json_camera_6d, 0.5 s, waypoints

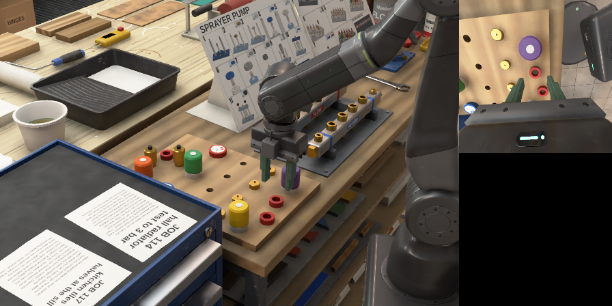R 102 57 1360, 0 85 53, 82 30 -49, 48. Base. Camera 846, 0 -85 -53
{"arm": {"position": [0.102, 0.057, 1.360], "rotation": [0.578, -0.428, 0.695, 0.816, 0.305, -0.491], "gripper": 0.048}, "base": [0.000, 0.000, 0.000]}

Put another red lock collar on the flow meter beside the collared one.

{"arm": {"position": [0.102, 0.098, 1.386], "rotation": [0.578, -0.427, 0.695, 0.816, 0.305, -0.491], "gripper": 0.048}, "base": [0.000, 0.000, 0.000]}
